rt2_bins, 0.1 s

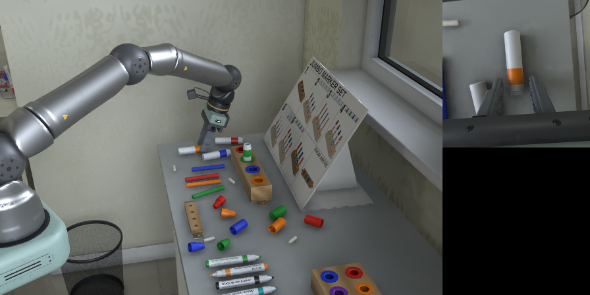R 666 124 25, -33 18 -93, 47 88 0, 35. Base. Camera -209 -1051 763, 56 69 -46, 77 -64 -2

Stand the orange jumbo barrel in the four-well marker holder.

0 127 129 126 128 128 128 173 128 128 128
